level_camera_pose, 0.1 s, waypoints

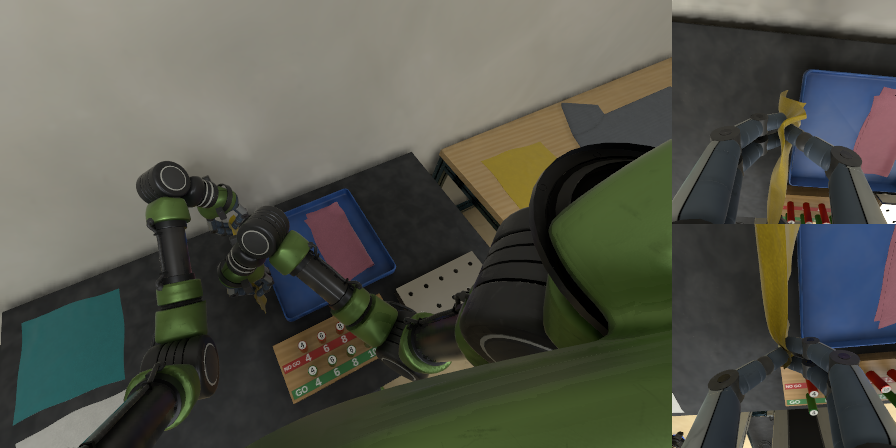R -194 707 232, 0 100 -1, 90 1 44, 0, tips 0 -4 141, 12 8 144, -12 7 144. L -275 708 401, -1 100 0, 90 1 43, 0, tips 0 6 141, 12 -6 144, -12 -5 144. Base. Camera 861, 0 87 50, 100 0 0
R452677308500600499590501544000t500500500i500500500m500500500 L431677350499600500590501543000t500500500i500500500m500500500 B500500500

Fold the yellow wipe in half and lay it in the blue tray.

R451677307500600499590500544000t500517490i500483492m500484492 L430677350500600500590500543000t500481489i500515493m500516492
